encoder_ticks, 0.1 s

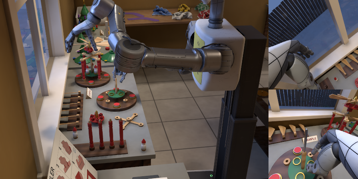R joints -2 38 -10 132 14 -81 75, 527 -358 144, 25 33 -91, 80 -60 0, 17, tips 15 27 134, 16 74 136, 7 47 77, -11 43 70. L joints 93 39 -59 103 65 -98 79, 675 11 489, 0 0 -100, -100 0 0, 104, tips 9 10 133, 25 -112 135, 6 -113 135, -11 -113 131. Torso joints 775. Base. Camera 468 1440 1015, -2 -89 -47, -100 3 -2
2024,2484,1934,3552,2205,1129,2904,17,15,27,134,16,74,136,7,47,77,-11,43,70,3109,2489,1375,3218,2792,933,2942,104,9,10,133,25,-112,135,6,-113,135,-11,-113,131,775,0,0,2048

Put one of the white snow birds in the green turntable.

2025,2487,1938,3554,2210,1125,2904,17,14,27,134,16,74,136,7,47,80,-11,43,72,3109,2490,1375,3218,2792,933,2942,104,9,10,133,25,-112,135,6,-113,135,-11,-113,131,775,0,0,2048
